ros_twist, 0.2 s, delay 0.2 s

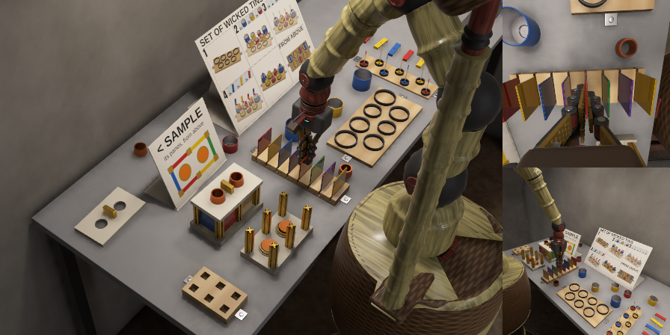R 398 -67 80, -1 1 -100, -100 -8 1, 2. Base. Camera -300 985 1398, 44 -52 -74, -75 -66 2

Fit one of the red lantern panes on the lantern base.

twist: {linear: {x: -0.003, y: 0.005, z: 0.144}, angular: {x: 0.00, y: 0.00, z: 0.00}}
gripper: {position: 0.000}
cmd_vel: {linear: {x: 0.000, y: 0.000}, angular: {z: 0.00}}
